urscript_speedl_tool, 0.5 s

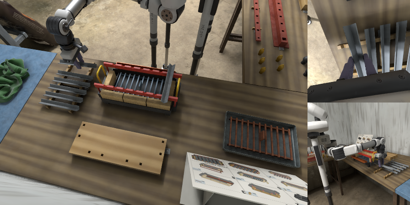R -390 694 602, 0 100 0, -19 0 -98, 27. Base. Camera 770, -2 88 48, 100 3 0

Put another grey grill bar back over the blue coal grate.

speedl(in_tool([0.207, 0.031, -0.177, -0.01, -0.01, -0.73]), a=5)
rq_move(212)
set_base([0.000, 0.000, 0.000])
